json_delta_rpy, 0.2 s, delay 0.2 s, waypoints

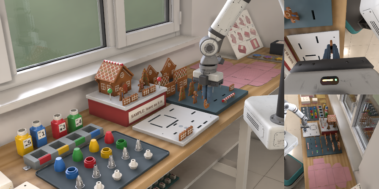R 133 371 97, 0 0 -100, -68 -73 0, 6. Base. Camera -1150 702 639, 93 -5 -36, -7 -100 -4

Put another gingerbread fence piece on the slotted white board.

{"arm": {"position": {"x": -70.8, "y": 41.3, "z": -20.4}, "rotation": {"roll": -0.4, "pitch": 0.5, "yaw": -1.2}}, "base": {"forward": -0.2, "left": 0.0, "turn_left": 0.0}}
